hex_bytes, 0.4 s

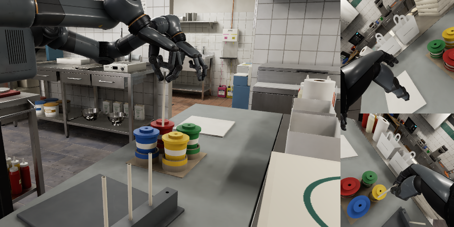R -18 110 787, 0 100 0, 100 0 -5, 4, tips 25 40 122, 25 59 123, 6 63 123, -13 40 63. L 75 150 1111, -1 100 0, -87 -1 50, 92, tips 17 8 123, 29 -101 125, 6 -101 125, -13 -40 66. Camera 392, 0 26 96, 100 -1 0

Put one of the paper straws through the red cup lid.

C577A47E680C7EB6C7FFF8008008008008008008008008008008008008008008008008008000A5800800800800800800800800800800800800
